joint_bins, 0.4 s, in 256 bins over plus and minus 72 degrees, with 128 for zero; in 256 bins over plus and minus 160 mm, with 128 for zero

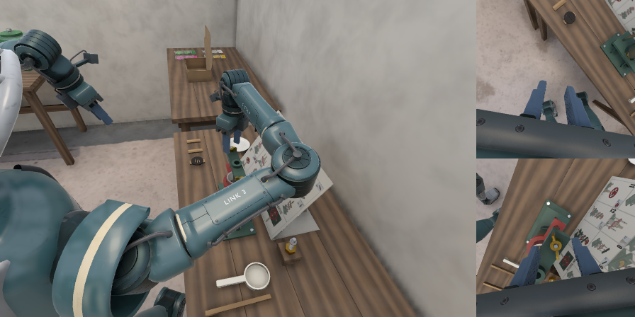R joints 110 52 -98 90 -78 98 -31, 492 -295 285, 0 1 -100, 93 -36 0, 50. L joints 112 32 -76 112 -80 95 56, 403 62 377, 31 -15 -94, -44 -90 0, 30. Torso joints 326. Base. Camera -79 -402 749, 74 11 -67, 19 -98 5

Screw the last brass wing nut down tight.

127 128 128 129 127 127 131 78 128 128 128 128 128 128 128 69 128 128 128 128
